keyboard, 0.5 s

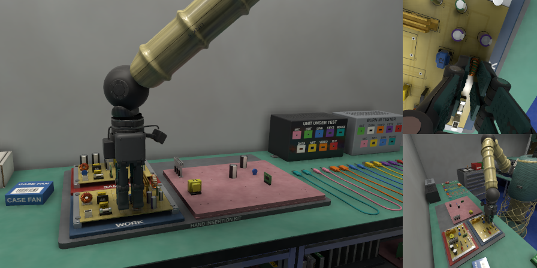R -142 294 641, 0 100 0, 35 0 -94, 13. Camera 359, 1 23 97, 100 -3 0

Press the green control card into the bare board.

> d11 r24 w7 q5
